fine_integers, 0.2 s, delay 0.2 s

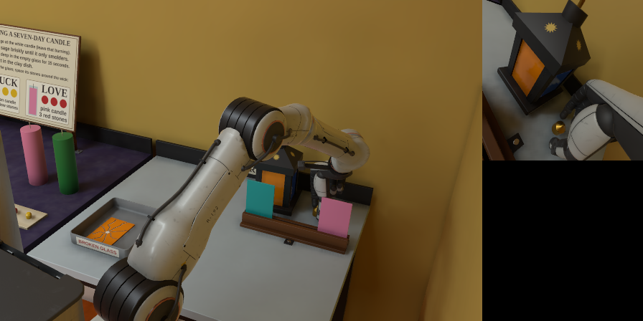R 792 -35 884, -1 1 -100, 83 56 0, 28, tips 21 32 176, 22 101 178, 9 62 105, -14 57 94, -30 56 84. Base. Camera -410 -451 1667, 77 44 -45, 51 -86 4
79228,-3479,88398,-14643,-27694,-43,2770,2120,3245,17643,2150,10089,17815,887,6202,10532,-1397,5677,9392,-3021,5574,8414,0,0,0

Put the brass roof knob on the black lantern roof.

79318,-3476,88533,-14662,-27698,-61,2698,2125,3350,17644,2142,9908,17811,873,6225,10569,-1400,5684,9389,-2993,5572,8404,-1,-5,0
